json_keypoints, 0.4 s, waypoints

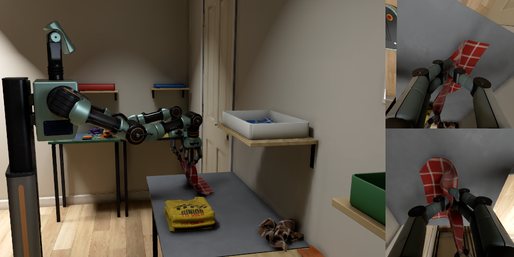R 676 -89 925, 5 12 -99, -99 14 -3, 0, tips 0 -5 146, 12 6 146, -12 4 147. L 679 128 927, 5 -12 -99, 99 15 3, 0, tips 0 3 144, 12 -3 148, -12 -1 147. Base. Camera 24 -1640 1413, 38 91 -18, 92 -39 1
{"right": {"points": [670.3, -102.7, 1043.7, 685.6, -90.2, 924.9, 665.8, -87.4, 924.3], "thumb": [0.0, -5.2, 145.5], "index": [11.5, 5.7, 145.9], "middle": [-11.5, 3.8, 147.2]}, "left": {"points": [673.2, 142.3, 1046.0, 689.0, 129.7, 927.3, 669.2, 126.8, 926.6], "thumb": [0.0, 3.1, 144.2], "index": [11.5, -2.6, 147.8], "middle": [-11.5, -1.4, 146.7]}, "base": [0.0, 0.0, 0.000]}

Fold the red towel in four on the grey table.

{"right": {"points": [686.4, -102.4, 1043.7, 702.7, -90.9, 925.0, 682.9, -88.0, 924.2], "thumb": [0.0, 19.5, 130.3], "index": [11.5, -11.5, 137.0], "middle": [-11.5, -17.6, 135.5]}, "left": {"points": [689.8, 140.9, 1046.1, 706.4, 129.2, 927.3, 685.9, 126.2, 926.6], "thumb": [0.0, -19.3, 129.6], "index": [11.5, 19.3, 134.7], "middle": [-11.5, 19.2, 134.6]}, "base": [-17.4, 0.0, 0.000]}
